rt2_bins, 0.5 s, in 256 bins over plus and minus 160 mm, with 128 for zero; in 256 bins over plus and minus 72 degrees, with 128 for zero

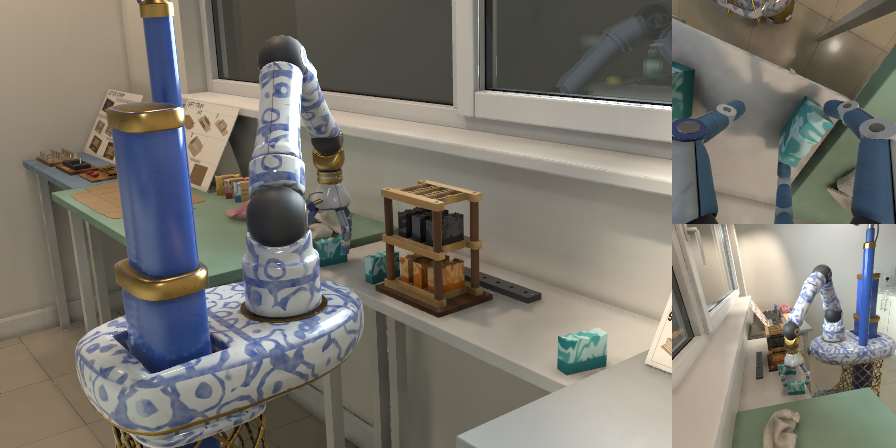R 399 333 61, 1 0 -100, 13 99 0, 98, tips 0 -57 147, 50 29 146, -49 28 146. Base. Camera -615 -1195 627, 53 80 -27, 82 -57 -5

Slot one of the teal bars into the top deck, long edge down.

0 128 128 122 128 128 128 93 128 130 128 124 126 128 128 128 128 128 128 128
